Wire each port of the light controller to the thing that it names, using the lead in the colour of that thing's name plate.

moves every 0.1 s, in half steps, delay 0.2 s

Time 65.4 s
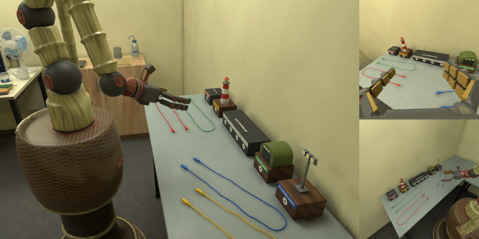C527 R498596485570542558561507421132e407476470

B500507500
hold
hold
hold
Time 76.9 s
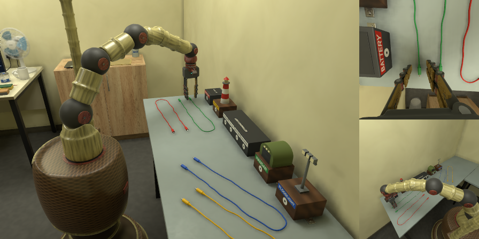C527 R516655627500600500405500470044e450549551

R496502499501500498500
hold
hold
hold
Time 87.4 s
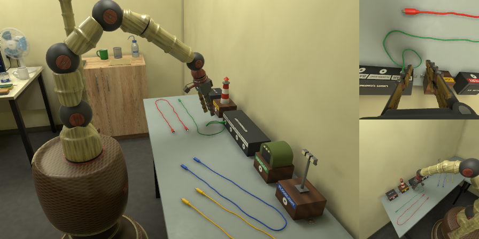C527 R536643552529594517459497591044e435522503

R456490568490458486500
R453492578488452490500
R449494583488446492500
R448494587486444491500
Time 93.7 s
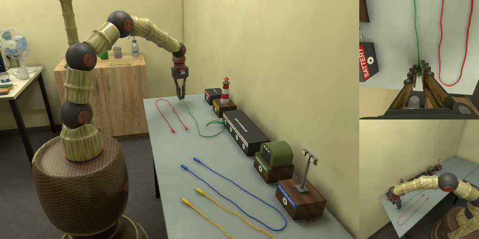C527 R501649614504600506404505472010e437533536

R512484428523518480500
R513486422522520482500
R517486411519524485500
R522486402514528488500
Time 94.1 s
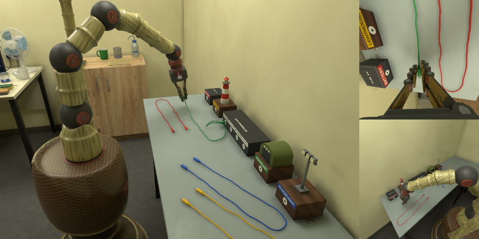C527 R505644598520596520404523485010e427523518

R525486392508532494500
R529486385504534501500
R531490380503536503500
R531492378503536503500
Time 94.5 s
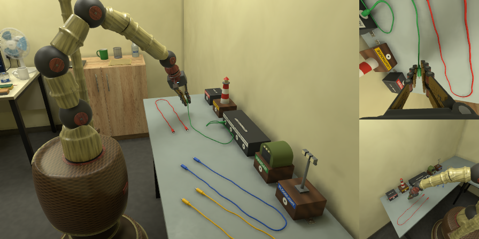C527 R509642580532591527405532505011e418519504

R529492377501536504500
R529492377501538504500
R531494378501538502500
R529496377501536502500
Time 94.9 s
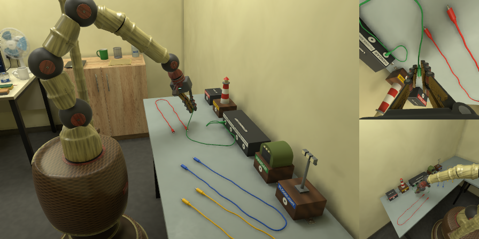C527 R516640550536591520410528534011e414517496

R529496377501536502500
R530498375500538500500
R532498376500538500500
R531500378502538501500
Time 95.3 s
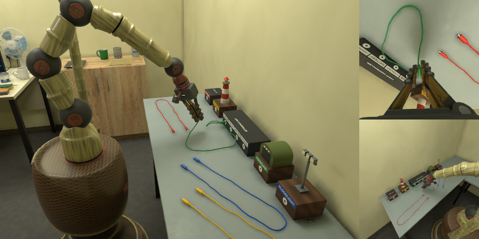C527 R522640527539591514421525555011e413516491

R531500378502536501500
R530502382502536501500
R528502396500532500500
R523502411498528499500
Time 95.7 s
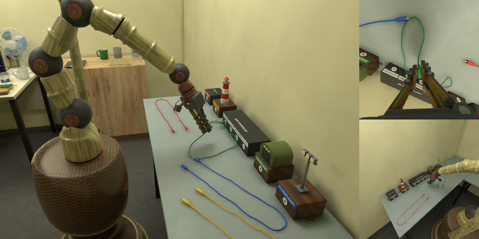C527 R530641498541591504441523578011e416516488

R522504423494526505500
R522504427489526509500
R526506430483526514500
R526508429478528518500
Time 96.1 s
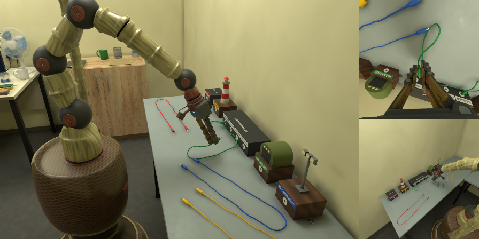C527 R535642478539592495459522589011e422518485

R530512423473528521500
R535516419470528522500
R540522416473524519500
R541528421479516514500
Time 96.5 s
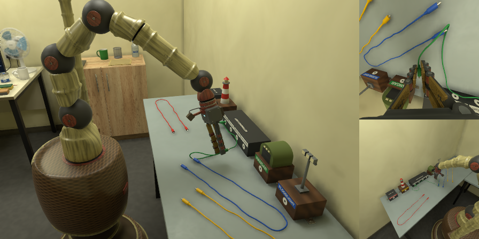C527 R541645462524594475474531591011e436522484

R538526443487508509500
R535518469493504502500
R526508489
R519502500498500499500
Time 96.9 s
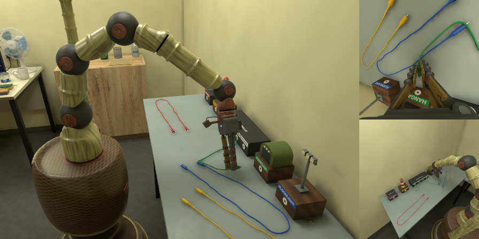C527 R550652447508591460481541589011e454531481

R514498502
R508498500
hold
hold
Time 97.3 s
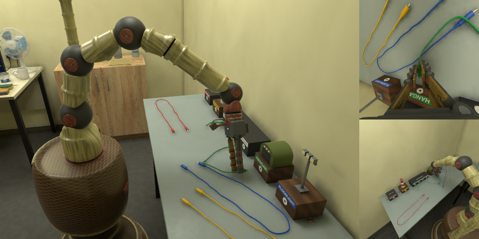C527 R555653446508591458481542589011e459535481

hold
hold
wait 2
R508496500
R520496504
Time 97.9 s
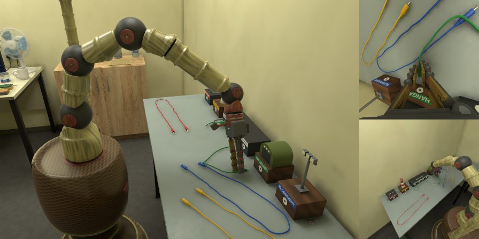C527 R555653446508591458481542589011e459535481

R533498508
R539498508501502498500
R534496506
R524494503
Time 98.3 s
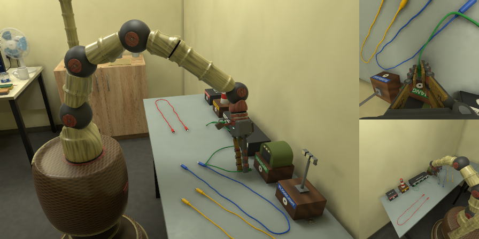C527 R560653447508591458481542589011e462537481

R516494503
R512496502
R510498501
R510496501501498498500
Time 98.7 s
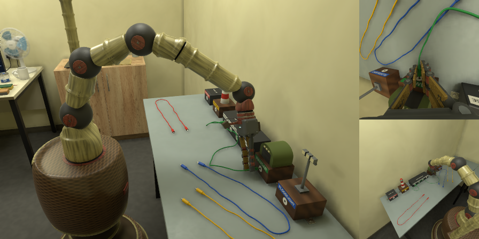C527 R567653448508591458482542589011e467540482

R514494502
R518492503500498494500
R520490504
R522488505502496492500
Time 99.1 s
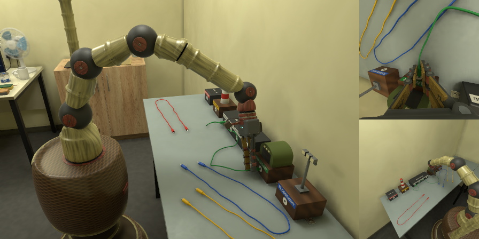C527 R568654448508591458482542589011e468541482

hold
hold
R512488502
hold
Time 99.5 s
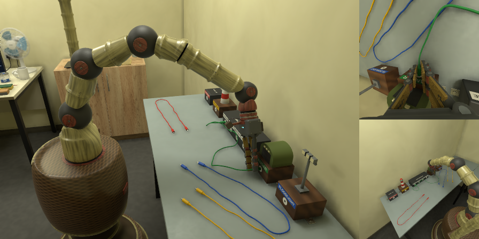C527 R569654449509591459482542589011e469542482

hold
R508492502499500498500
R502496501
R498496499501500498500
R496498499500502500500
R494498498
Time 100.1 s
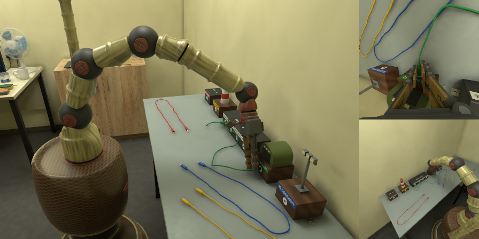C527 R569654449509590458482543589010e469542482

R494498498500500500500
hold
hold
hold
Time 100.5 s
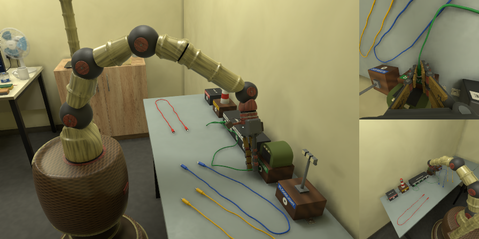C527 R569654449509590458482543589010e469541482

R494498498501500502516
hold
hold
R494498498
hold
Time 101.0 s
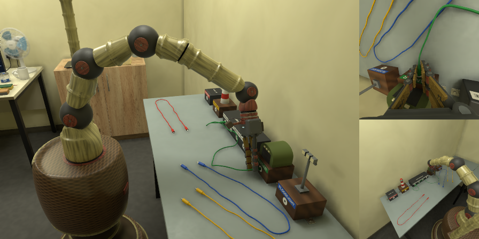C527 R569654449508591459482542589010e469541482

hold
hold
hold
hold
hold
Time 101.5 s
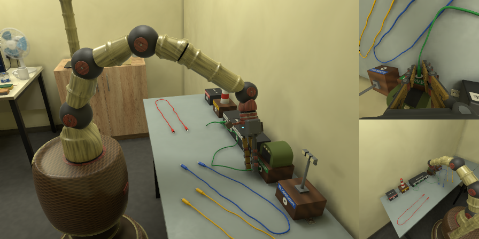C527 R569654449508591459482542589024e469541482

hold
hold
R493486504
R486476512501500498500
R473464527505502491500
